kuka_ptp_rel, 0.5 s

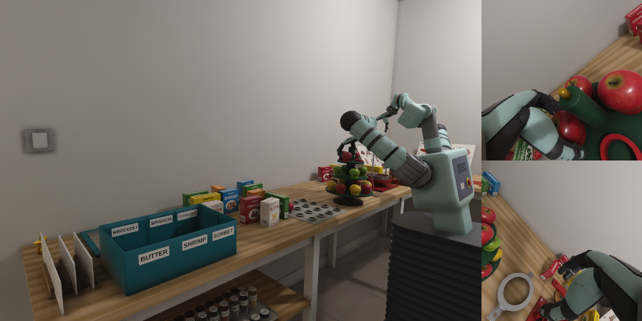R joints 127 93 -60 105 143 -124 87, 455 -300 413, 0 0 -100, 100 0 0, 51, tips 12 7 104, 18 71 105, 4 71 105. L joints 139 42 -88 100 126 -109 136, 498 -9 277, 0 0 -100, -96 -27 0, 57, tips 13 -4 105, 18 -73 105, 4 -74 105. Torso joints 155. Base. Camera -306 1463 479, 75 -64 -15, -65 -76 1

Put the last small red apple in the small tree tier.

R: PTP_REL {A1 0.08, A2 -0.18, A3 -0.05, A4 -0.03, A5 -0.01, A6 -0.08, A7 0.16}
R: GRIP(51.5)
L: PTP_REL {A1 1.07, A2 5.86, A3 1.52, A4 -0.80, A5 2.45, A6 -1.94, A7 -6.42}
L: GRIP(62.4)
L: SET_thumb({thumb_x 0.0, thumb_y 2.7, thumb_z 0.0})
L: SET_index({index_x 0.1, index_y -2.9, index_z 0.0})
L: SET_middle({middle_x 0.0, middle_y -3.7, middle_z 0.0})
